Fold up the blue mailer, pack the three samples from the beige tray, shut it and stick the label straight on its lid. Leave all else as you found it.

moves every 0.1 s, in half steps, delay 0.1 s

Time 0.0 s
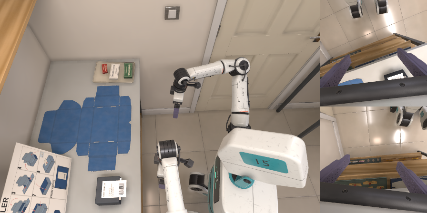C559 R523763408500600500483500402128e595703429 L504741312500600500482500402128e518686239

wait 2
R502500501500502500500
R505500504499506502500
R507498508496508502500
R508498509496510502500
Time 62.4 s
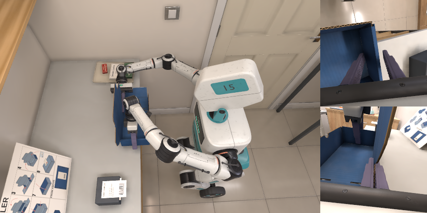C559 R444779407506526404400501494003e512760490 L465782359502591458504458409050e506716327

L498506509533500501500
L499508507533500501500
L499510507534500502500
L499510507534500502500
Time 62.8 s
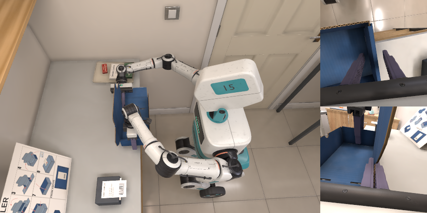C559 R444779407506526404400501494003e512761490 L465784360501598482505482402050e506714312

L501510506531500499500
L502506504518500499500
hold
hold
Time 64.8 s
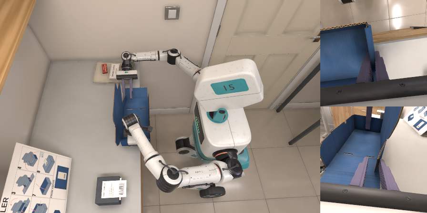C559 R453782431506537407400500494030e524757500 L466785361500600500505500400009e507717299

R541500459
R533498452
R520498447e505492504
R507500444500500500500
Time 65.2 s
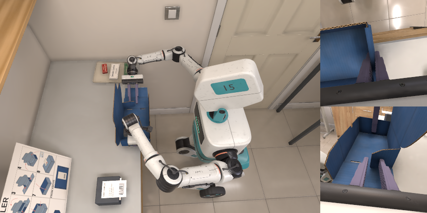C559 R460782423506537407400501494030e528757503 L466785361500600500505500400009e507717299

R491500444
R480502448
R468500457
R464500468
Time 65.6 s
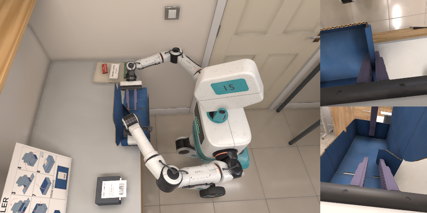C559 R456782410506537407400501494029e522757499 L466785361500600500506500400009e507717299

R469500481 L502500501
R483500492
R512500510
R539500528
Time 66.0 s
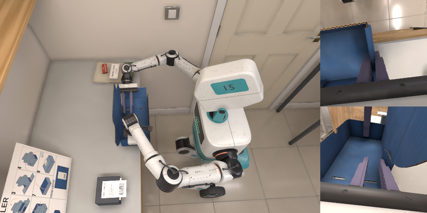C559 R452782407506537407400501493029e518758496 L466785362500600500507500400009e507717299

R548500549
R541498564
R525500574 L500500500500500500500
R508500573
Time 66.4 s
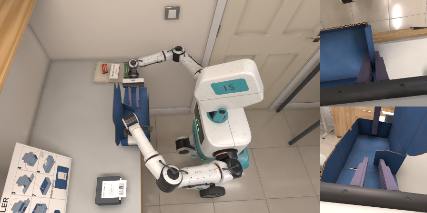C559 R461782419505537407400500494030e528756503 L466785362500600501506501400009e507717299

R499502546
hold
hold
hold
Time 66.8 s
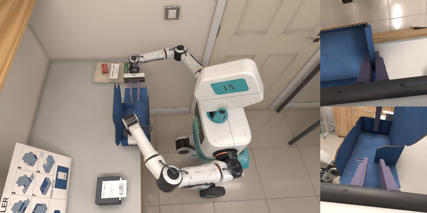C559 R461782427506537407400500494030e531756505 L466785362500600501506501400009e507717299

R500500500
R503498505500500500470
R525496533504500501500
R548494562510500500500
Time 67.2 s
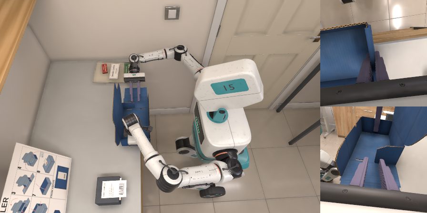C559 R462782428506538408400500494029e531756505 L466785362500600501506501400009e507717299

R560494572510500500500
R568496562507500501500
R580506538
R581512511501498498500
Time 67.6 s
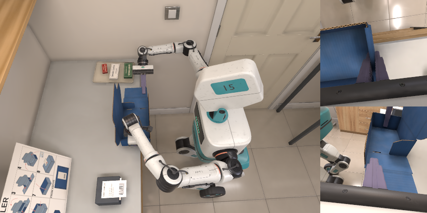C559 R479781443505544410400500495000e550749512 L466785362500600501506501400009e507717299

R549508470
R503502438500498503500
R461500446501496506500
R435496466501494508500
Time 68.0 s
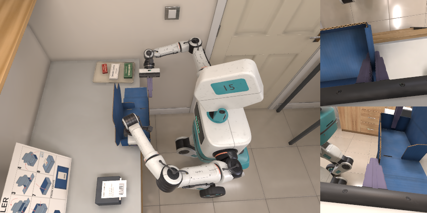C559 R482782434506544411400498493000e551749512 L466785362500600500506500400009e507717299

R432494463500494513500e424520480
R444494445500494513500e435510479
R468496431500494513500e457510483
R490500426500494516500
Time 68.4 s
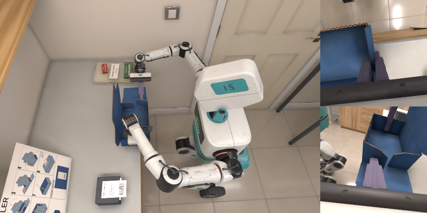C559 R470781425507545411401491488000e539752509 L466785362500600501507501400009e507717299

R516500428500494516500
R537502438500494516500
R540504460500496510500
R527502483499498507500
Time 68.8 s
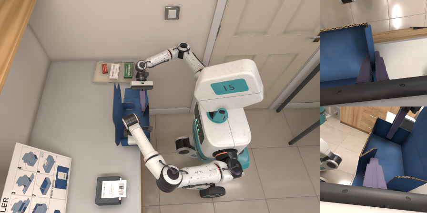C559 R475782410506546412404479483000e536753507 L466785362500600500505500400009e507717299

R494500508499496507500
R465498528500494510500 L498500499
R454498548500494510500
R460496560501496508500
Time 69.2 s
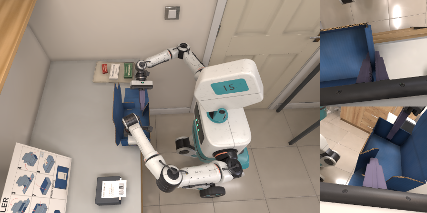C559 R472781413506547412406473480000e536754507 L466785362500600501505501400009e507717299

R476498568
R491500569
R498500544
hold
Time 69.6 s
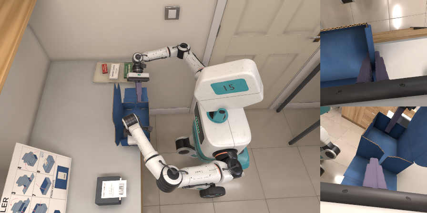C559 R467781428505547412407471479000e536754507 L466785362500600501506501400009e507717299

hold
hold
R500500500
R505498504499500504540
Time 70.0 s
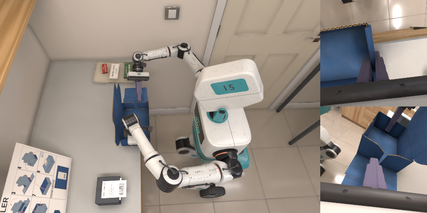C559 R468781428505547412407471479000e536753508 L466785362500600501506501400009e507717299

R524492522496504515540
R546486542492508527540
R557486551492510532540
R561496549491508534540
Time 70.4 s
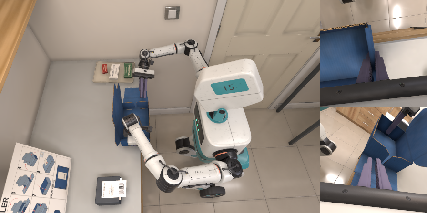C559 R474779435495543410411457484021e547750512 L466785362500600501506501400009e507717299

R563522543492504535523
R562548534497500533500e582472500
R549568522497498526500e548488498
R531580509499498517500
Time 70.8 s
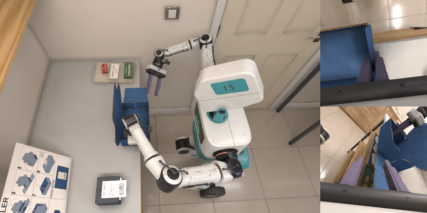C559 R488786443482536409425435489055e570741514 L466785361500600501506501400009e507717299

R505588497499498507500
R483578486
R460534483
R446486485503500500500
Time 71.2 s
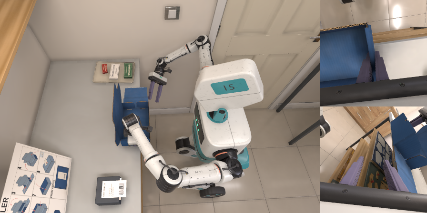C559 R487803442481534408428431490055e567743514 L466785362500600501506501400009e507717299

R459452490
R482434493503500503500
R489428488505496507500
R485430480507494511500
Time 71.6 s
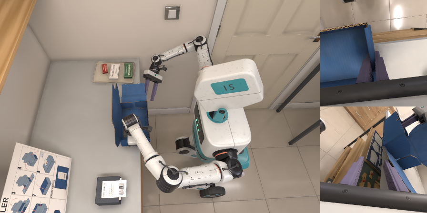C559 R480792439481536409429430487055e563745514 L466785362500600502508502400009e507717298

R481438472509490515500
R481446467509488518500
R480456464511488519500
R480464461511486519500
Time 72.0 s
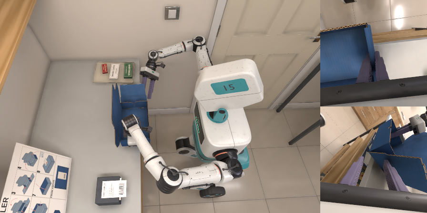C559 R476779433484541410439424477055e560745514 L466785362501600502507502400009e507717298

R479468460511486519500
R480472458512486520500
R481474459514484521500
R482478462515482520500
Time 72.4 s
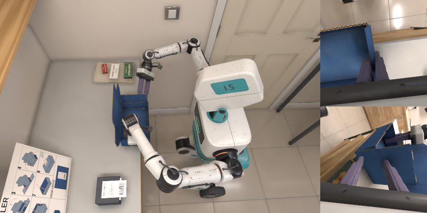C559 R472772424488548413457419460054e548748512 L466785361500600502506501400009e507717298

R483484471517482517500
R488496477523480513500
R490504484525478510500
R490508487528478510500e442490476
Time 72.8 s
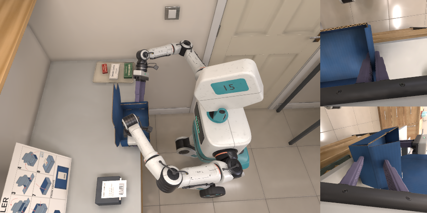C559 R468769419495561421473423442055e535749507 L466785361500600500506500400009e507717299

R490510490528480510500
R489512491529480508500
R489514491531480507500
R491516492531482507500
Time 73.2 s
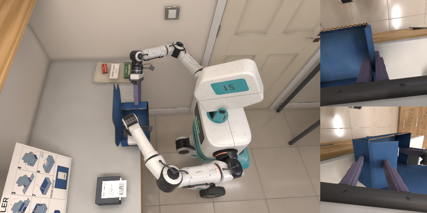C559 R466771417501575434487434426055e526747502 L466785361500600500506500400009e507717299

R492518494531484507500
R491518495533486506500
R491520495533488506500
R493522497535490508500
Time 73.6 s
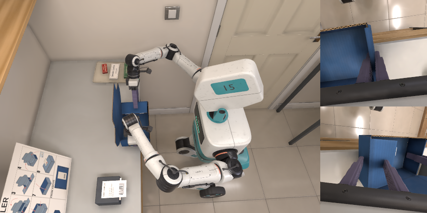C559 R464774415503590456501456410055e513742493 L466785361500600500506500400009e507717299

R494524498536492506500
R494522498536496503500
R494526498537498502500
R496530502536500500500e469476455
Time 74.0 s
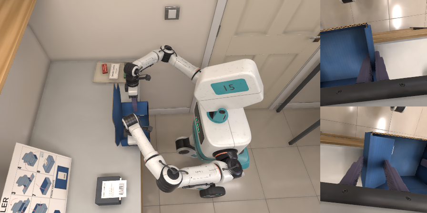C559 R463778415501598479506479402055e507738486 L466785361500600500506500400009e507717299

R497530513530500501500
R497528523524500502500
R499518517514500501500
hold
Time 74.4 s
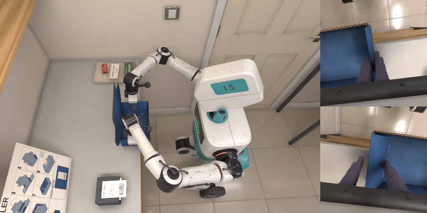C559 R462783418500600499506499400055e503735479 L466785362500600501506501400009e507717299

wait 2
R500500503500500500460
R498498506500500500460
R497496507500500500460
R499494507500500500460
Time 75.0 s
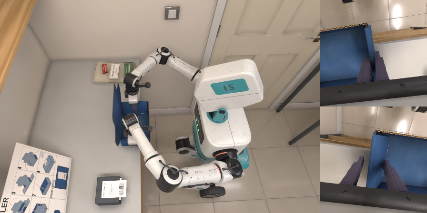C559 R462784418500600500507500400043e503735479 L466785362500600501506501400009e507717299

R498494509502500501475
R498498509504498501500e501486498
R497502510517500501500e495470483
R498506506527500501500e486460463
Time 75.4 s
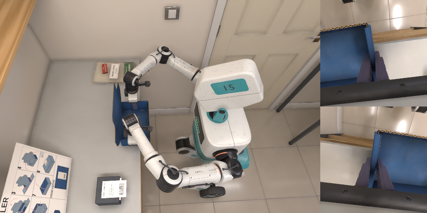C559 R462783420500600500507500400011e503734480 L466785362500600501506501400009e507717299

R499510507534500502500e482460452
R501514508539500503500e481460447
R500514510542500503500e480458438
R500514510544500502500e481460431
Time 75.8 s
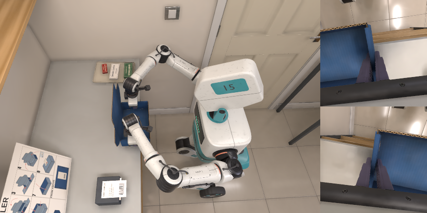C559 R462783421499599517507517402016e501726473 L466785361500600500506500400009e507717299

R500514510546500504500e482462424
R501516508544500502500e483468425
R501516506534500502500e485484442
Re489496463
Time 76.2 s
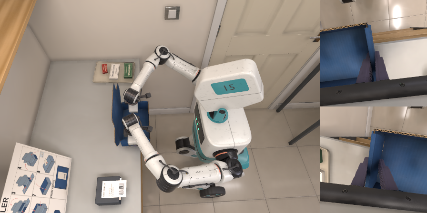C559 R461783422497592538506539408029e499718462 L466785361500600500507500400009e507717299

hold
hold
R502504504516500500509e496492473
R502496504513500500500e500482474
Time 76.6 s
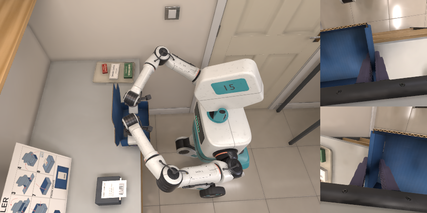C559 R461784422496591541506541409031e499716460 L466785361500600500507500400009e507717299

R502494501501500498500e508478493
R501498498487500497500e512488517
R501498496477500500500
R501500493473500499500
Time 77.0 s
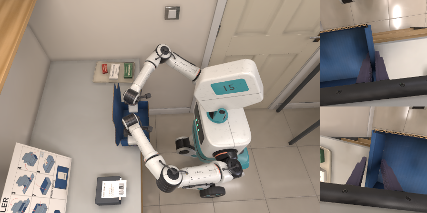C559 R462783422497593536507536407039e501714462 L466785362500600501506501400009e507717299

R501504493471500497500
R501510493468500498500
R499512494468500498500
R499512494471500497500
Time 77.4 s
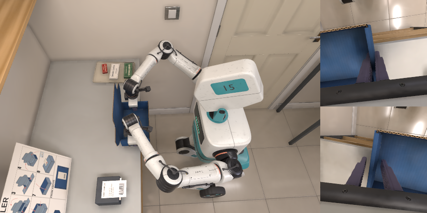C559 R462784421499599514507514401039e505718473 L466785362500600501506501400009e507717299

R501508496481500498500
hold
hold
R500500500500500500461
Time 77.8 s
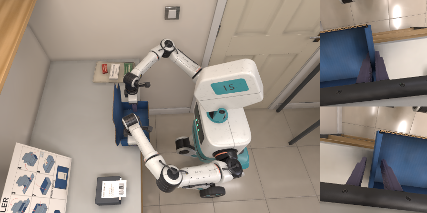C559 R462785420500600500507500400039e507721480 L466785362500600501506501400009e507717299

R501500498 L501500498
hold
L501500498
R503500500500502500500 L501500498
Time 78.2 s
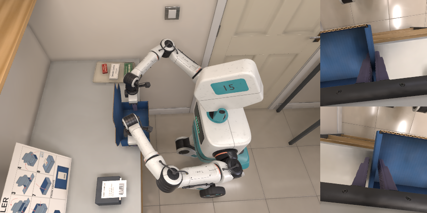C559 R462785420500600500507500400014e507721480 L466785361500600501506501400009e507717298

L501500498
hold
hold
R500496500 L500496500
R500484500e500480497 L500484500e500486497
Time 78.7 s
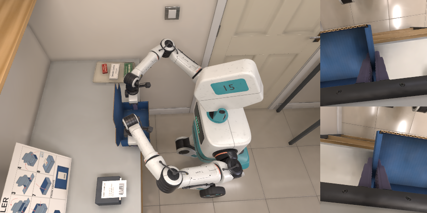C559 R462785419500600500506500400009e507721480 L466785361500600501506501400009e507717298

R500466500e500462497 L500466500e500468497
R500454500e500456497 L501454498e501456498
R500452500e500458497 L500452500e501456498
R499452502e500458497 L500452500e500458500
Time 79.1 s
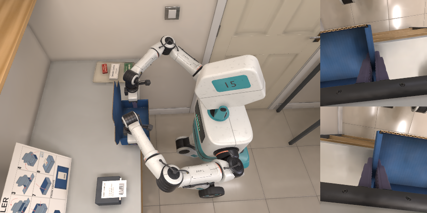C559 R462778419500600500507500400009e507715479 L466779361500600501506501400009e507711298

R499460502e500460500 L500458500e500460500
R500468500e500462500 L500466500e500462497
R500478500e499468502 L500478500e498468496
hold
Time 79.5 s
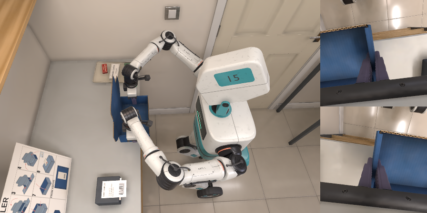C559 R462769419500600500507500400009e508706479 L466769361500600500506500400009e507702298

hold
hold
hold
hold
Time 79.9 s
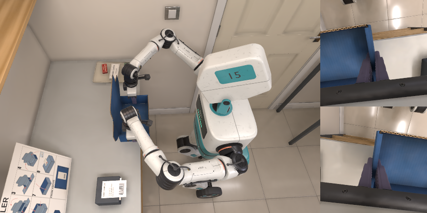C559 R462768419500600500507500400009e507704480 L466768361500600501506500400009e507700298

B503500499
B514500496
B529500491
R496504502501502498500 B541499487
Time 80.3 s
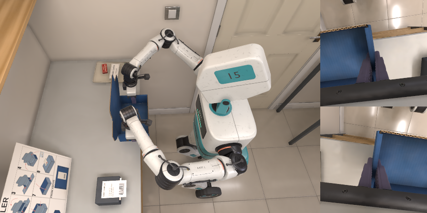C559 R461768420500600500506500400009e506704480 L464768361500600501505501400009e504700298

B545499486
B540500488
B527500491
hold
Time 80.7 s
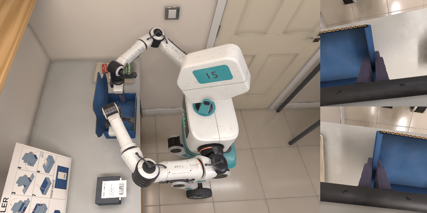C559 R443768424501600500502500400009e491704482 L445768365501600500501500400009e483700300

hold
hold
hold
hold
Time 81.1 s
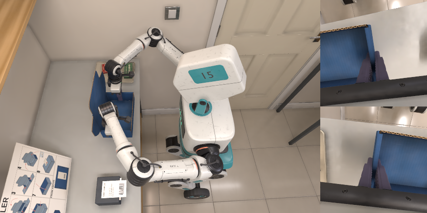C559 R442768424500600500501500400009e490704482 L443768366500600500501500400009e480700301

hold
R499502494500500500500 L499502494
R491512470 L494512469500498500500
R482522442500496500500 L488524442
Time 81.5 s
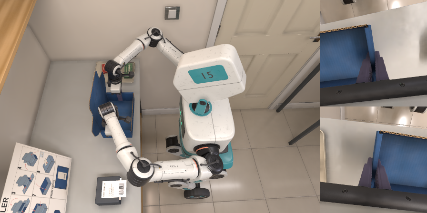C559 R442768424500600500501500400009e490704482 L443768365500600500501500400009e480700300

R478528428 L485528429500496500500
R478528428500496500500 L485528429
R479528430499496502500 L487528430499496502500
R479528430 L488528429
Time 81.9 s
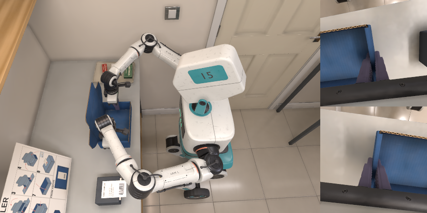C559 R437774410501600500504500400009e481705470 L440774351501600501503501400009e482704289

R479530430500496500500e472508436 L487528430499496502500e518512455
R480532435500496500500 L486530435e516512461
R488534457 L491532457e508516473
R495534481 L498534480e502514488
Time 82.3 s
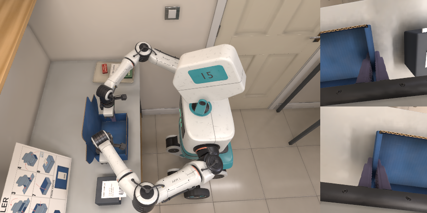C559 R433781395500600500506500400009e475708457 L437781336500600501506501400009e485708279

R498520496 L498520496
L498506499
R500500500 L500500500
hold
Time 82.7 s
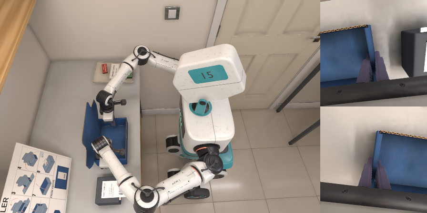C559 R432785392500600500507500400009e474710454 L436785334500600500506500400009e486710278

R500500500500498500521 L500500500500500500521
hold
hold
hold
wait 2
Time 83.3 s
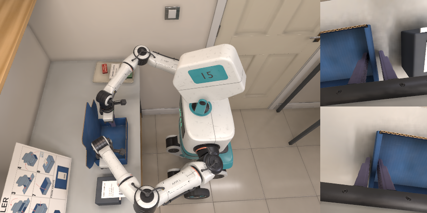C559 R432785392500600500507500400029e474710454 L436785334500600500506500400030e486710277

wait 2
R500494500 L500494500
R498466499 L500466500
R498432499 L500434497
R501418498 L501418498
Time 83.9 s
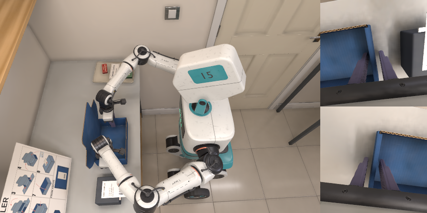C559 R432782392500600500507500400030e474709454 L436782334500600500506500400030e486708278

R502424501 L503424497
R503456518 L505454484
R506488531 L510488472
R504512524 L509512479
